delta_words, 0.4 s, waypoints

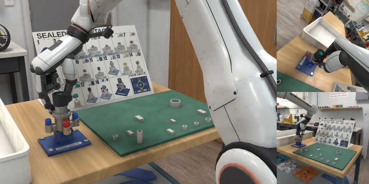R -224 305 780, 0 100 0, -85 0 -52, 0, tips 23 53 176, 23 83 178, 9 64 89, -15 61 80, -31 60 72. Base. Camera 406, 0 32 95, 100 0 0

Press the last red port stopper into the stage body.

R down 4t501516494i503483494r500500500l501500500 B500500500
